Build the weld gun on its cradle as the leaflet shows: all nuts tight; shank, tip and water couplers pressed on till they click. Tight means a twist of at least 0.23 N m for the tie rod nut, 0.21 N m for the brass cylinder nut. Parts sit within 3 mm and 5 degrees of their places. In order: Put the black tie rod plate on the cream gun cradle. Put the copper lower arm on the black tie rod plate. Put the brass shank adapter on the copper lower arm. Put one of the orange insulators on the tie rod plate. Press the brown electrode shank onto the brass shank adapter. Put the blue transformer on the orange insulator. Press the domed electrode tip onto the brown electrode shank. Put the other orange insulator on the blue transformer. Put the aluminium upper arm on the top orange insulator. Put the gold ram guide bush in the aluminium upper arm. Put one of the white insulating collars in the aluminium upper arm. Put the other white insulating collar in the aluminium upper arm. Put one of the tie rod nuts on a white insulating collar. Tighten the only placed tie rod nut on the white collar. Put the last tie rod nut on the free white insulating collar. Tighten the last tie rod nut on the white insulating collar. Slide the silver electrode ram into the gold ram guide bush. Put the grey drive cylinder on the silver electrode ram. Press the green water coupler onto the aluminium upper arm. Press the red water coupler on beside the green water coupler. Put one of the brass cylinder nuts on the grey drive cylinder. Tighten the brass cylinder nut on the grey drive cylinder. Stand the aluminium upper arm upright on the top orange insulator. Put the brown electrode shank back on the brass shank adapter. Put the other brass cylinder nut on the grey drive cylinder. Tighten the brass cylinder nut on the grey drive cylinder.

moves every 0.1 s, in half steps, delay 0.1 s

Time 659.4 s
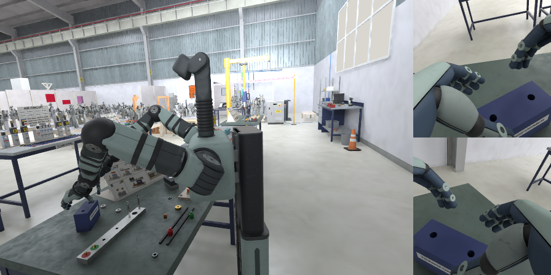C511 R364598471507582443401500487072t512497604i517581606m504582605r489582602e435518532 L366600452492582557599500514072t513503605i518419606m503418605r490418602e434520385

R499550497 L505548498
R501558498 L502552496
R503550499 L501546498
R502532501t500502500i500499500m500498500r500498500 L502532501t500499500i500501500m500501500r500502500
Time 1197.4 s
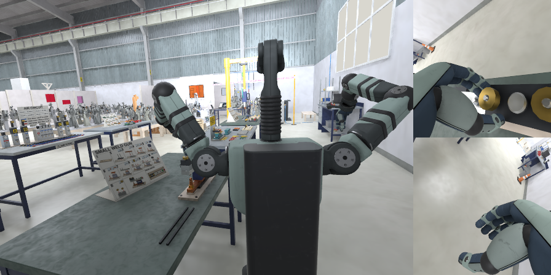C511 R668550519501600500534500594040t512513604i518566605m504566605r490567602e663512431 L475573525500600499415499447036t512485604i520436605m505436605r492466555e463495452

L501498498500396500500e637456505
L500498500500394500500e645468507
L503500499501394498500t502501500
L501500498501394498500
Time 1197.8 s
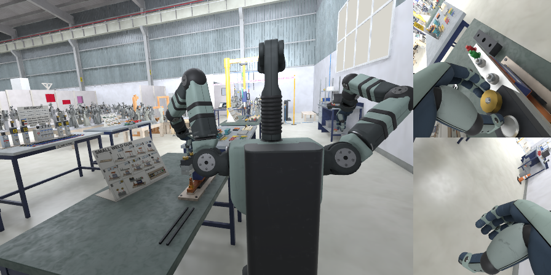C511 R669550519500600500534500594040t512513604i518566605m504566605r490567602e663512431 L476573525500600499477499403036t511485604i520436605m505436605r492466555e491485452

L497500496500394500500e633514504
L498500499500396500500
L500500500500396500500e593528512
L498502499498394499500e539516511
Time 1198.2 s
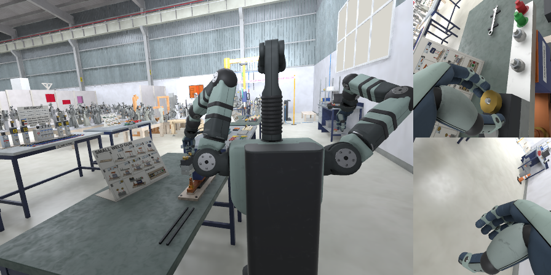C511 R669551519500600500534500594040t512513604i518566605m504566605r490567602e663512431 L476573525500600499553499415037t513485604i520436605m505436605r492466555e518487451

L496500500500392500500e496506525
L496500500500394500500e473506544
L497500501501394498500e470516563
L500500500501394498500
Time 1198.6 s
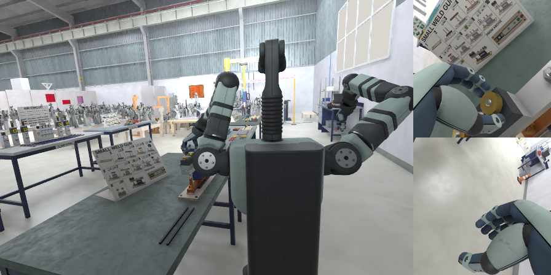C511 R669550519500600500534500594040t512513604i518566605m504566605r490567602e663512431 L476573525500600499598500479037t513485604i520436605m505436605r492466555e520489456

L500500500500394500500
L500500500498394499500
L499500497498410499500
L497500496500452500500
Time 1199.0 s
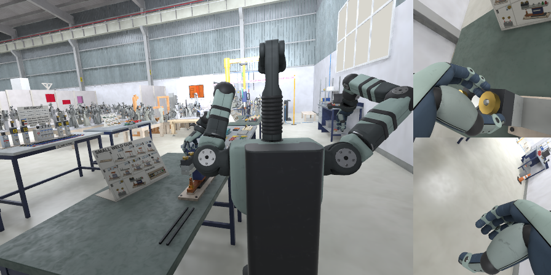C511 R669551519500600500534500594040t512513604i518566605m504566605r490567602e663512431 L476573525500600500584500555037t513485604i520436605m505436605r492466555e519497472

hold
hold
hold
hold
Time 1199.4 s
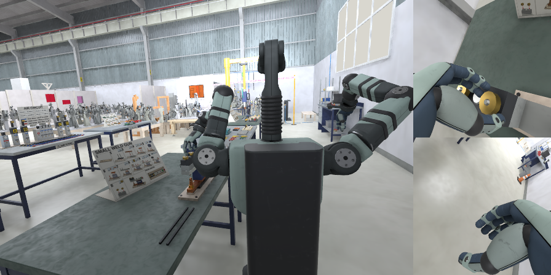C511 R669550519500600500534500594040t512513604i518566605m504566605r490567602e663512431 L476573525500600500576500565037t513485604i520436605m505436605r492466555e518500476

Lt500499500i500501500m500501500
L497500501t500495500i500504500m500504500
Li500505500m500505500
Lt500495500i500505500m500505500
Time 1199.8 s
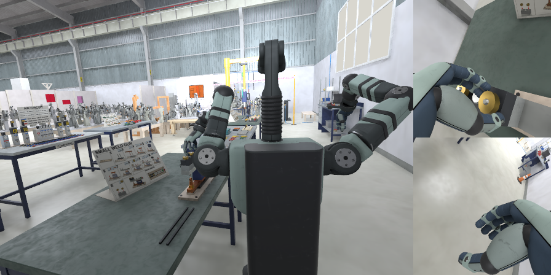C511 R669551519500600500534500594040t512513604i518566605m504566605r490567602e663512431 L476573526500600500576500565032t513483604i520438605m505439605r492466555e518500477

Lt500496500i500505500m500505500
Lt500496500i500505500m500499500
L498502499t500501500i499500500m500501500
L498502499500508500500t500495499i499502499m500503499
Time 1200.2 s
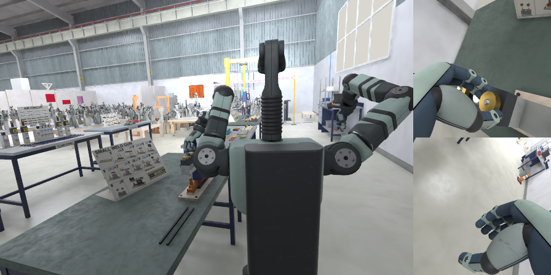C511 R669550519500600500534500594040t512513604i518566605m504566605r490567602e663512431 L476573525500600500576500565025t513480605i520443606m505441605r492466555e518500477

L497500496500542500500t501491498i499504499m500506498r500500497
L497500496500578500500t500493498i500504499m500504498
L497500496500596500500t500492498i500504499m500504499
L497498496500600500500t500491498m500504499r500500498
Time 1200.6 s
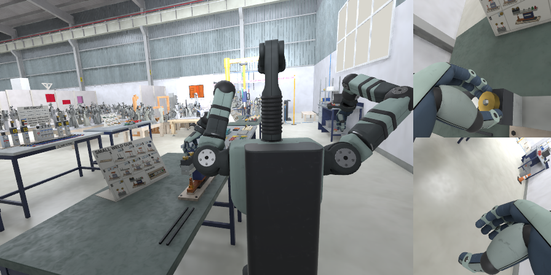C511 R669551519500600500534500594040t512513604i518566605m504566605r490567602e663512431 L476573525500600499596500529024t513479604i520443605m505442605r492466553e519496470

L497500496501600498500t500490498r500500498
L496500495501600498500t500489497i499505499m500505498r500500498
L495500497502592501500t500488497i499506499m500506498r500500498
L495500497502584501500t499487496r500500498
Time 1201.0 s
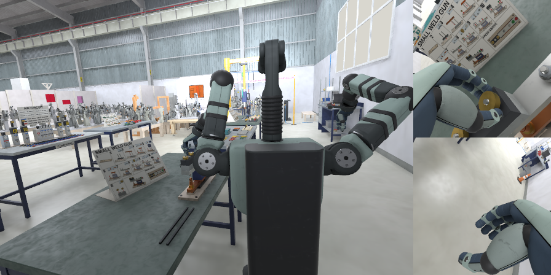C511 R669551519500600500534500594040t512513604i518566605m504566605r490567602e663512431 L476573525500600499590499456023t514479604i520443605m505443605r492466551e515488455

L495500497500584500500r500500498e486488470
L495500497501588498500r500499498
L496498498501594498500t499487497e479498502
L496498500500598500500e459500522
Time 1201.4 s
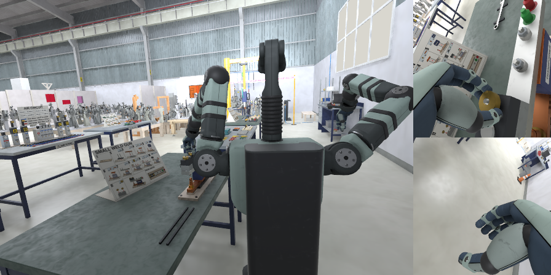C511 R669551519500600500534500594040t512513604i518566605m504566605r490567602e663512431 L476573525500600499545499410023t513478604i520443605m505443605r492465548e511484448

L496498500502600501500t499490498m500504499r500499499e453508543
L496498500502602501500t500488497e451518565
L496498500500602500500t500487496e447530581
L496498500500602500500t500485496i499507498m500506498e431534572
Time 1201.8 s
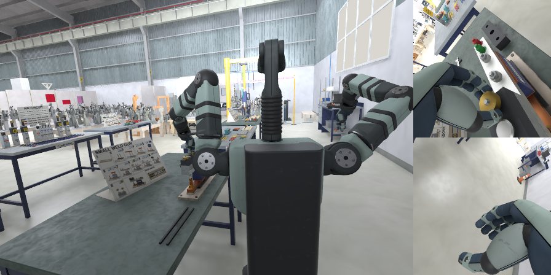C511 R669550519500600500534500594040t512513604i518566605m504566605r490567602e663512431 L476573525500600500471500404023t513479604i520443605m505443605r492464547e502486456

L496500498500602500500
L495500497500602500500
L495500497500602500500e399542526
L496502498499602502500e394548517
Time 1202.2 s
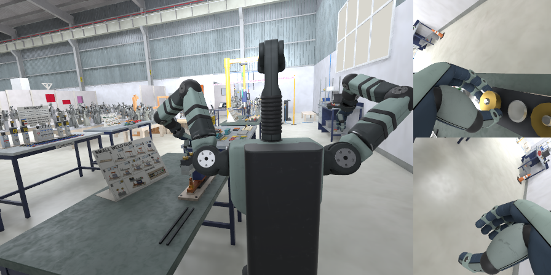C511 R669550519500600500534500594040t512513604i518566605m504566605r490567602e663512431 L476573525500600500413500451022t513478604i520443605m505444605r492464547e485493468

L498502499499600502500e399560517
L498502499499600502500e412572527
L496500500500580500500
L496500500500540500500
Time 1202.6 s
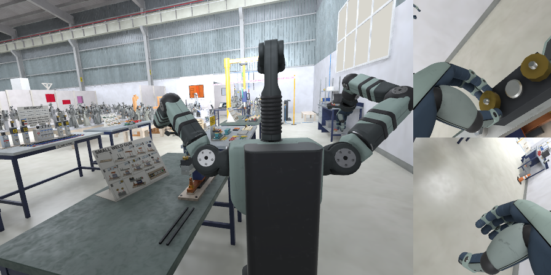C511 R669550519500600500534500594040t512513604i518566605m504566605r490567602e663512431 L476573525500600500403501523022t513478604i520443605m505443605r492464547e464505472

Lt498487497i499509498
L497500496499500502500
hold
Le500496496
